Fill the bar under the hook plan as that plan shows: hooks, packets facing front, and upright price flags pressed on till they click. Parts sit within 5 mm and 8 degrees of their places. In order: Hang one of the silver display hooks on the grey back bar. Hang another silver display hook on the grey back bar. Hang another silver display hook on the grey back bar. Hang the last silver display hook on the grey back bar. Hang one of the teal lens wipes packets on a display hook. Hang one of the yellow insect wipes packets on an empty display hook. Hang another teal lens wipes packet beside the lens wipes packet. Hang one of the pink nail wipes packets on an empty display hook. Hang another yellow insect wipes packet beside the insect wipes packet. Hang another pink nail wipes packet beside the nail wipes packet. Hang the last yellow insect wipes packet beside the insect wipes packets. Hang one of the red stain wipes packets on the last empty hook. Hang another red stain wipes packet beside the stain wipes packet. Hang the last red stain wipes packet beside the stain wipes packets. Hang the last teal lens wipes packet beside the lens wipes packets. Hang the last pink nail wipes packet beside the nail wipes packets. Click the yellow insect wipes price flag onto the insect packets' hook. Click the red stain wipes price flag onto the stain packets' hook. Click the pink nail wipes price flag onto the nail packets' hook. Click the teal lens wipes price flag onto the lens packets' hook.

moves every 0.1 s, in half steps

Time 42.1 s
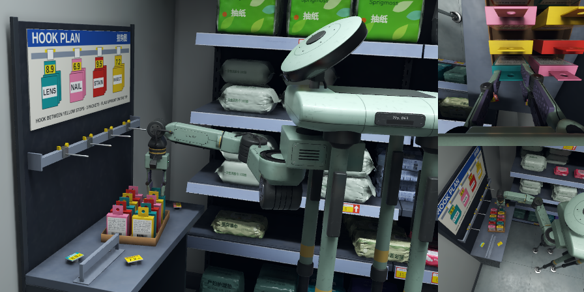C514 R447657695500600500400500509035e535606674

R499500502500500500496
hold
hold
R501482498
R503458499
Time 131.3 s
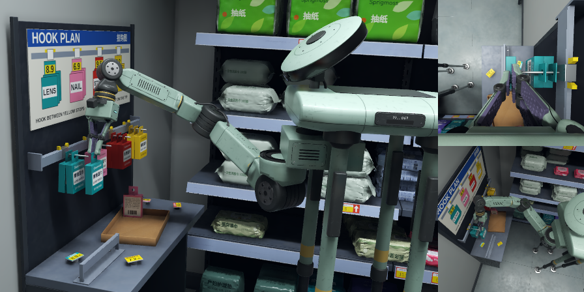C514 R410596607490593464404500526002e495578649

R490502502
R478504506497500501500
R466504510
R460502512
R464502509
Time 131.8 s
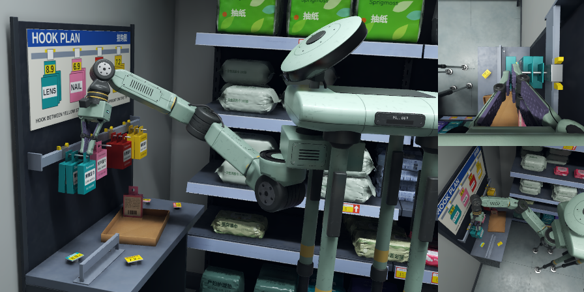C514 R403596609491592462403501526002e490579645

R471504507
R485504505
hold
hold
R500500500500500500510
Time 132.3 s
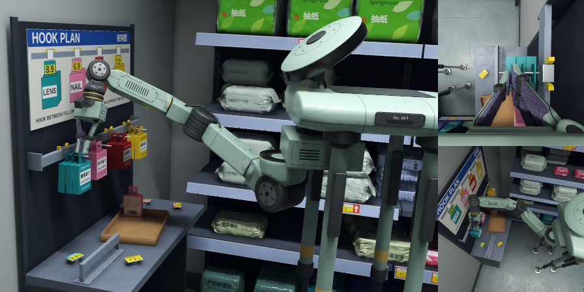C514 R400597610490592463403500526002e487580642

R500502500500500500506
hold
hold
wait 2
R499498502
R501486507
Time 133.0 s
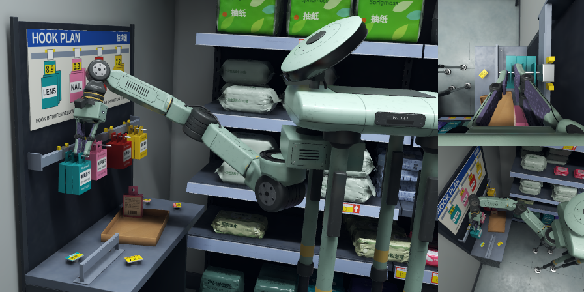C514 R400597610490592463403500526012e487580642

R505474513500498500500
R516470520504494502500
R523476527507490505510
R543492537511480509500e540490534
R561508547517470511500e559496551
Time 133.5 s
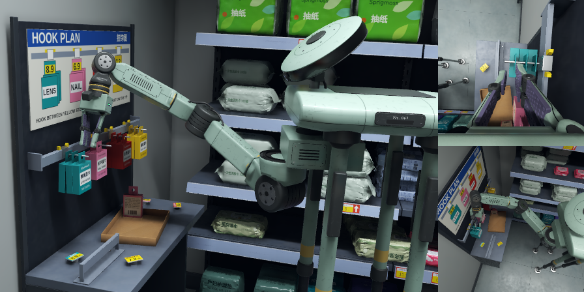C514 R405592616490593466402496519019e491577644

R582522562524456516500e582504569
R592530575529448519500
R587540588533444520500
R571550594533442520500
R550564603533442520500e586546553
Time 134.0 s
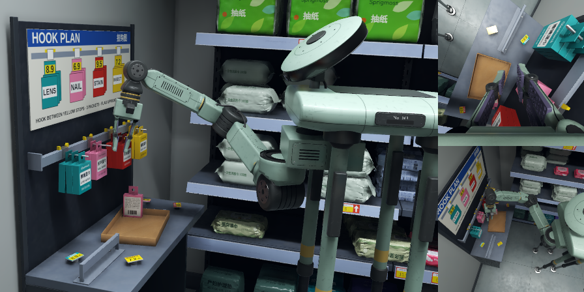C514 R426600636483597485406480472022e514582662

R535576610532442522500e578554547
R519580610532442522500e570562540
R515582610533442520500e566568534
R511580609533444520500e567570528
R511580609532444522500e571574523
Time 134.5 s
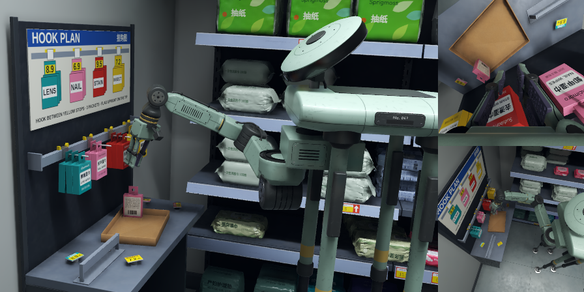C514 R431619661470595499434479428022e533598672

R513580609532444522500e571578516
R513580609532444522500e567582510
R511570598531450519500
R510562584527456518500
R506546559519468512500
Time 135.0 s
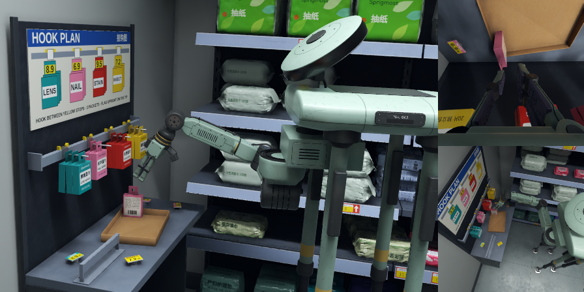C514 R434640690450586505482495402022e549618675

R504528536512480507500
R501512518
hold
hold
R501500498500500500500
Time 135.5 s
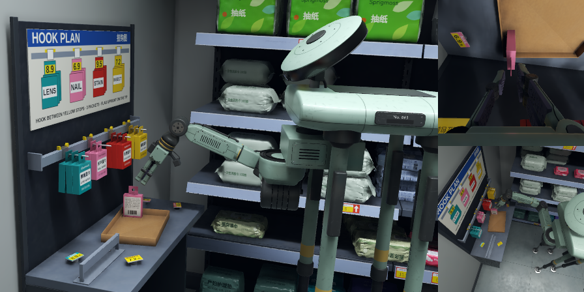C514 R434643695446584505491500400022e551622675

R498502499
R488516502e496500500
R480532502499498502500
R475542503
R475538503500500500478
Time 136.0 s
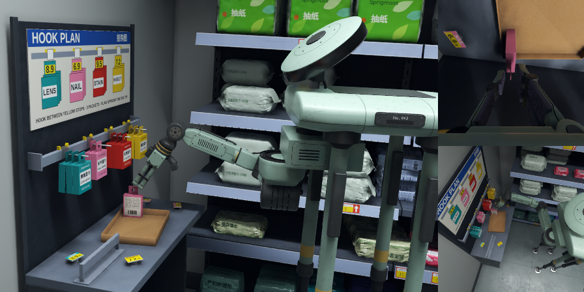C514 R431649695446584504492500400022e549625675

R482524501
hold
hold
R500500500
hold
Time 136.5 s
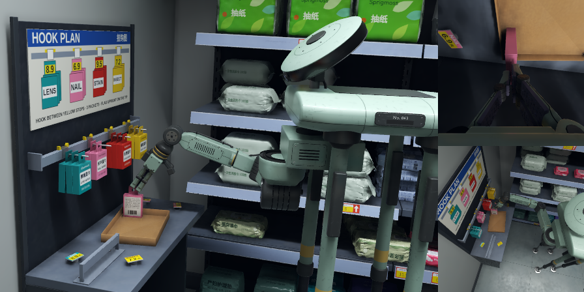C514 R429652696446584504492500400002e547626674

hold
hold
hold
R500486500
R500472500
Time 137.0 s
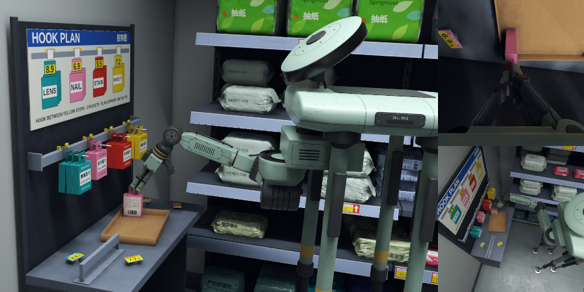C514 R429651695446584504492500400002e547626674

R504462500
R510462496
R527470492e528486501
R543484485500502500500e548494498
R550492484499508502500
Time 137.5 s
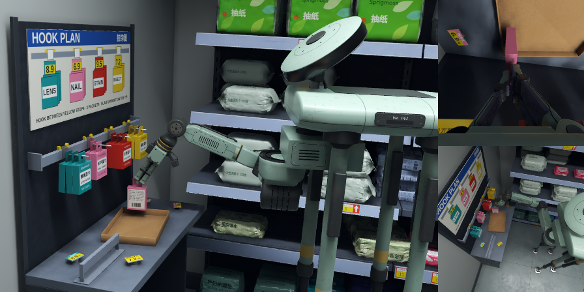C514 R434644694446584505491500400002e551622675

R546494482500518500500
R539498484500536500500
R533500483500552500500
R532502481498570499500e511474500
R534502480498582499500e497464503
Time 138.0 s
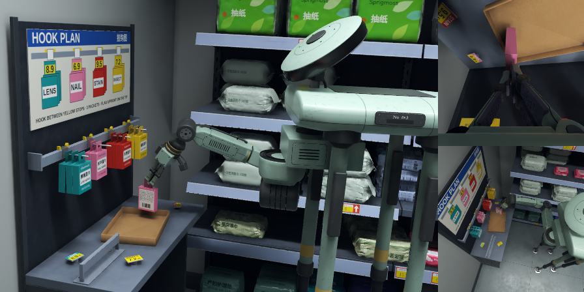C514 R444643690451584524456500410002e560621674

R533500479500582500500
R530502480500574500500
R521502485500556500500
R515510491498536499500e477486503
R506524496498518499500
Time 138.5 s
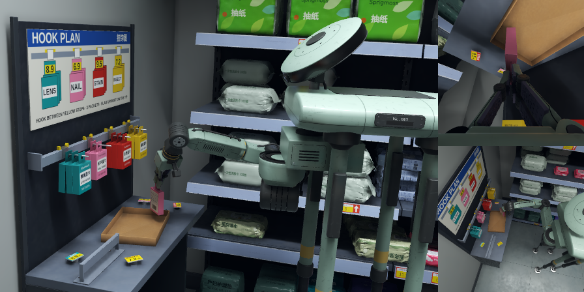C514 R451644686470583547416500446002e554615675

R502538496
R502540496
R501530498
R500516500
hold
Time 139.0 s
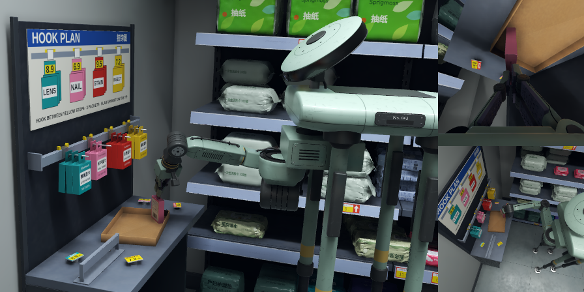C514 R451652685473584547413500450002e555619675

R500500500
hold
R500500500500500500516
hold
hold
R500498500
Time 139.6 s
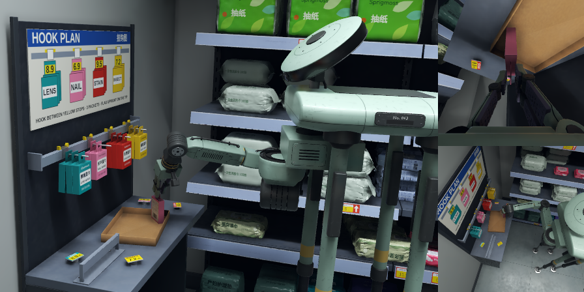C514 R451652685473584547413500450019e555619675

R500498500498500499500
R499498502492500494500
R498496504480500490500
R496492509462502478500e460482503
R495492513446502469500e434468503
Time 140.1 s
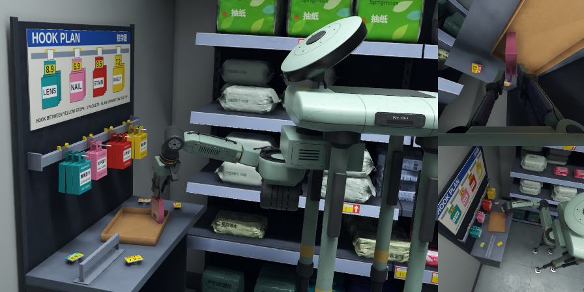C514 R451651686480592535413500451022e550617675

R490494513435500464500
R489496515437500465500e412430492
R491496511452500474500e431426489
R495492511471502486500e454446490
R498500504485500494500e476480495
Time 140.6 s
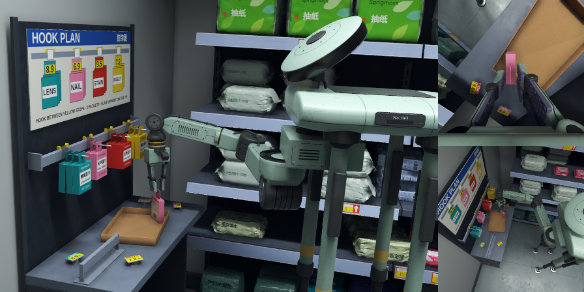C514 R449650689505600492413500450022e532604673

hold
hold
hold
R502504501
R502508501500502500478
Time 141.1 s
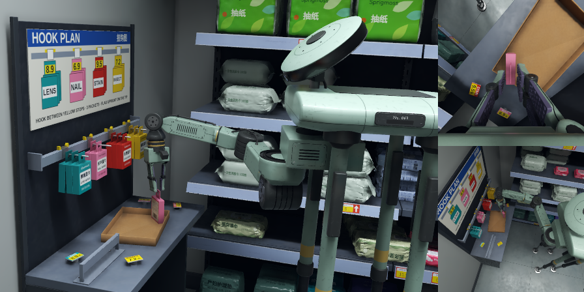C514 R449650689507599488413500450022e531603673

R502508501
hold
R500502500
hold
hold
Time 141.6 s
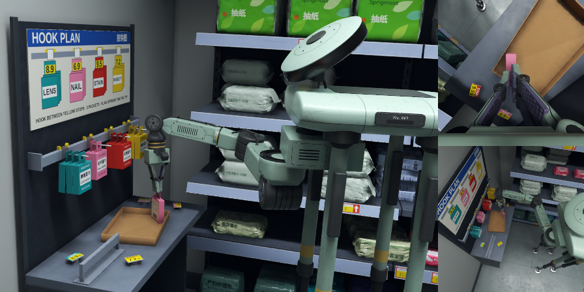C514 R449651689507599488413500451002e531603673

hold
hold
hold
R500484500
R500464500e498468495
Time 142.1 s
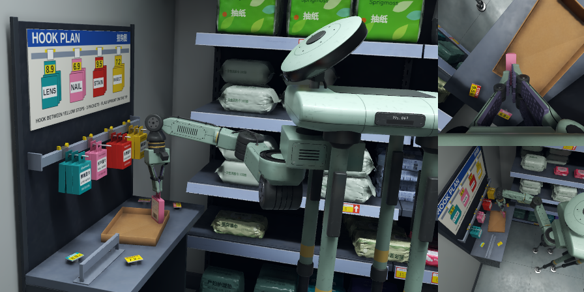C514 R449650689507599488413500451002e531603673

R495442491500506500500e493446491
R490426483500514500500e488444488
R480406470500524500500e483446484
R472394458500530500500e476444479
R465384444500536500500e465438475
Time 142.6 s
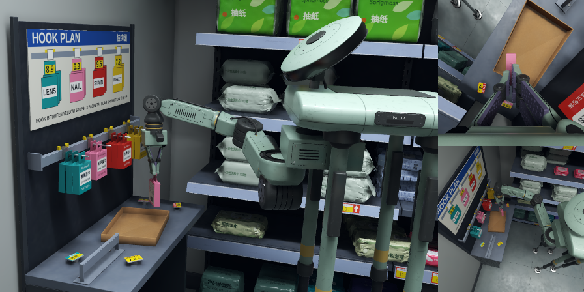C514 R445630684505599487406500465002e528589669

R460388436501540498500e461440469
R452400424500542500500e457446467
R445414414500540500500e454452464
R438430405500540500500e447466465
R433442396500540500500e443472461
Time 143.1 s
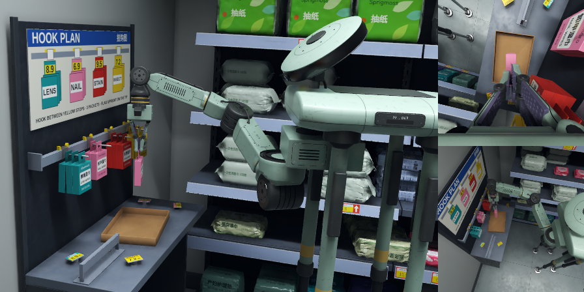C514 R433605663500599487400500500002e516576660

R436454400500536500500e445476460
R442458409499534502500e452472459
R458470433499526502500e465478468
R474482459499516502500
R486492481
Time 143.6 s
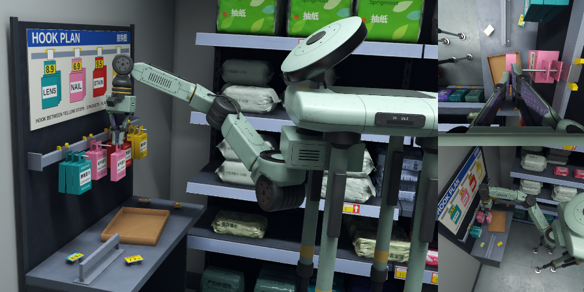C514 R420596643497599487403500525002e505571651

hold
hold
hold
R490500504498500499500
R479500509
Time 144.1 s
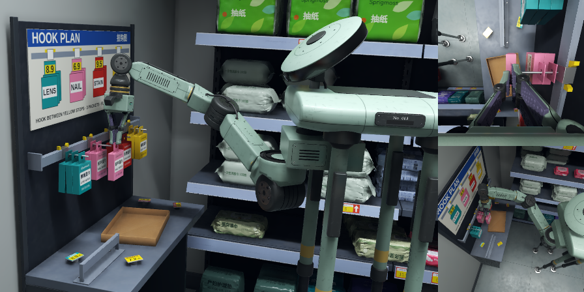C514 R419595642496599486403500526002e504571651

R466502510497502501500
R460504512
R465504511500500500500
R473504508
R483502504
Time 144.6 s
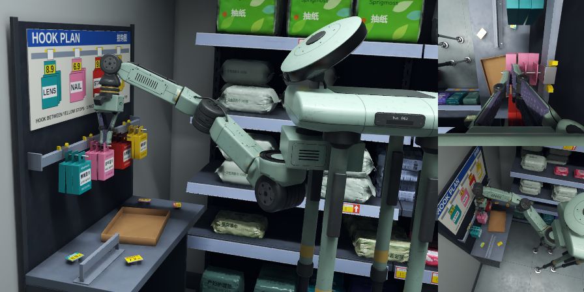C514 R410596645497599485404501527002e495573645

hold
hold
hold
R502500501500500500510
R500502500500500500506
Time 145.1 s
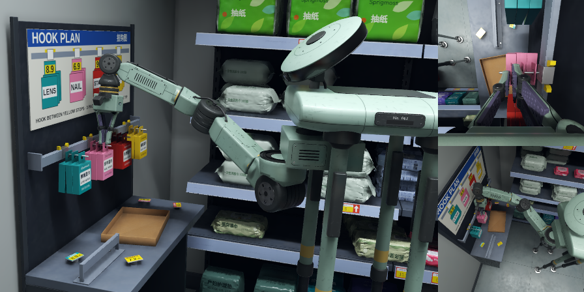C514 R410596645496599485404500527008e494573644

R500502500
hold
hold
hold
R502492501
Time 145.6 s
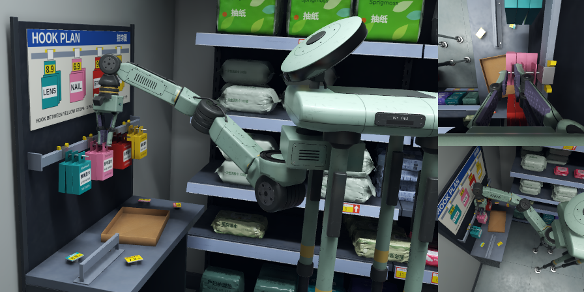C514 R410597645496599485404500527012e494573644

R502478501
R507470499
R515474491
R530492475e539486525
R548518457e567492547
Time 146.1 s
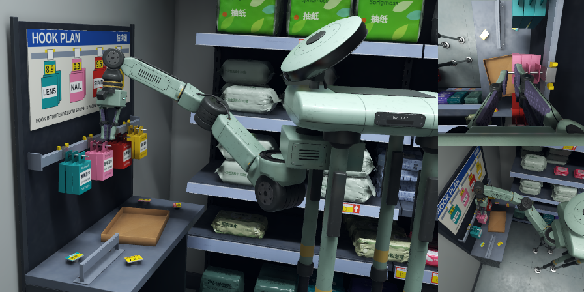C514 R414592642496599486404500527012e496570645

R562542439e582500558
R568556424
R560552428
R542540446
R522524468e513518516
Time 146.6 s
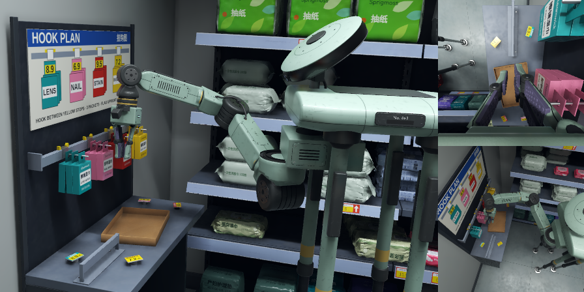C514 R428603627496599486404500527012e513571656

R508512486
hold
hold
hold
B498497498
B491490494
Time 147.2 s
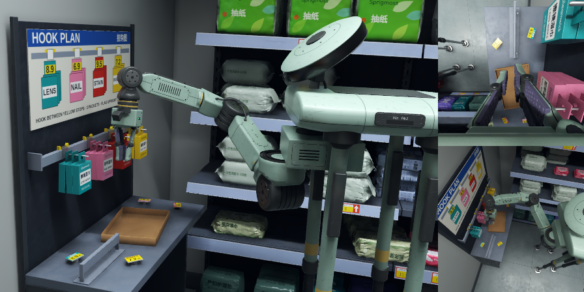C514 R428604626496599485404500527012e513573658

B483481489
B478475486
B479476486
B486484491
hold
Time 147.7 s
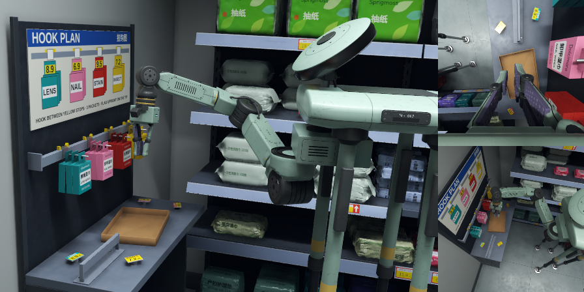C514 R440604643496599485405500531012e526573671

hold
hold
hold
hold
hold
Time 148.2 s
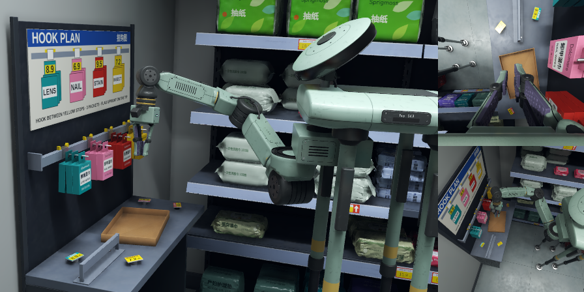C514 R440604643496599485405500531012e526573671

hold
R501514492500494500540
R500532478502488501540
R499564461504478500540
R500588444506468500540e485532509
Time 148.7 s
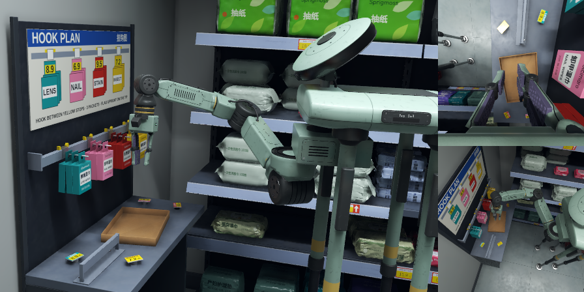C514 R440613637497599487402500520027e525576672

R500608431508460501539e477538508
R500614426508458501500e470542505
R501622420508456501500e460552503
R502620423508456501500e456550497
R502618423508456501500e452548491
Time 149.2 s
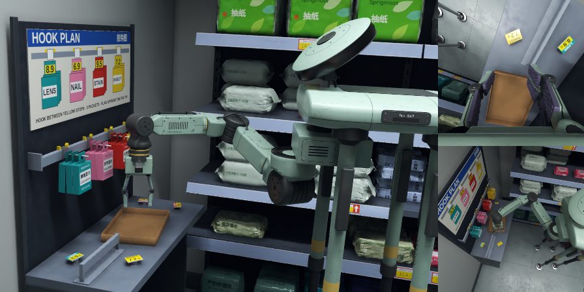C514 R441644618500600494402499481062e516588673

R502618423506456500500e448546485
R499610428506458502500e449544481
R500600437506462502500e451542477
R500572452504472502500
R500546470504484502500
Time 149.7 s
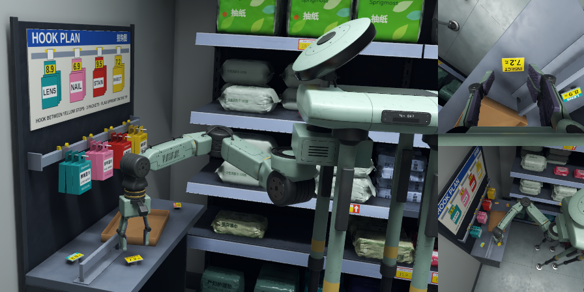C514 R441668602500600500413500451062e504598668

R499520487502492501500
hold
hold
hold
hold
R501520498
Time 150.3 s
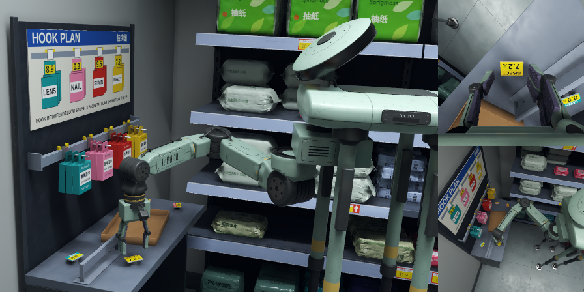C514 R441670601500600500414500449062e502600667

R500540496499500502500
R500552496
R499548497500500500460e496520500
R500530500500500500460
R500512500500500500460
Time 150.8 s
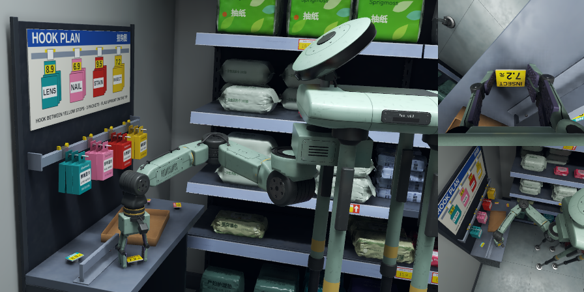C514 R441680600500600500414500449055e501605667

R502502501500500500460
R500500500500500500460
R500500500500500500490
R500500500500500500490
R500500500500500500490
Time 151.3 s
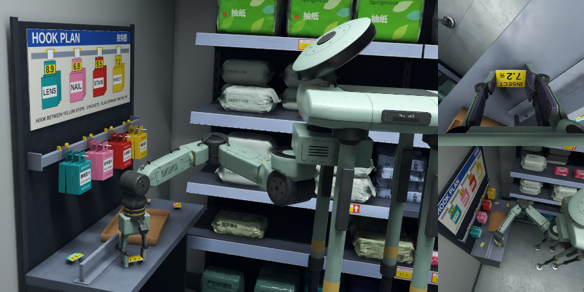C514 R441680600500600500414500449048e501605667

hold
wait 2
R500484500
R501468503
R501460513502498505500
R501460529507496509500
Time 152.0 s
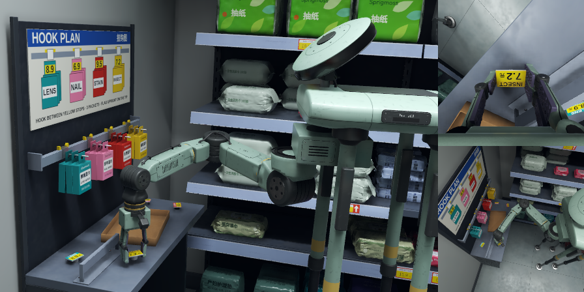C514 R441675601498600501414499449048e502603667

R500454556515492517500e543456522
R500444582520488526500e564444529
R503434603526484532500e590442539
R504426616529482536500e607446540
R502424620530482536500e615450535
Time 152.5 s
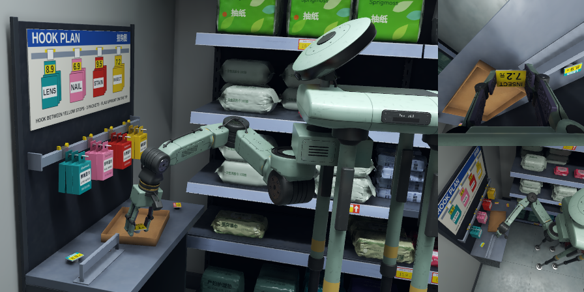C514 R441662620477596514421490440048e521590676

R502424620530482536500e621462531
R502424620531480539500e628492531
R504426616530482538500e627530533
R502424620531482539500e629534523
R501424617530482538500e625530511
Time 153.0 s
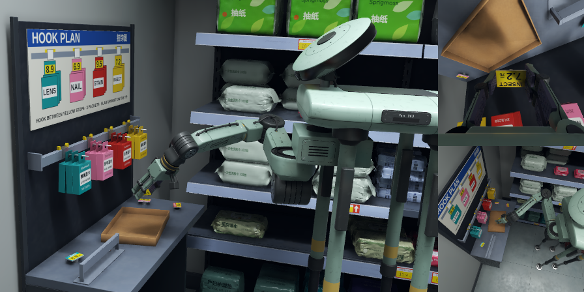C514 R441640654440574532439484423048e553590684

R503422618531482539500e625532502
R503422618530482538500e616542496
R504422621531482539500e608550491
R503422618531482541500e592560488
R503422618531482541500e579560487
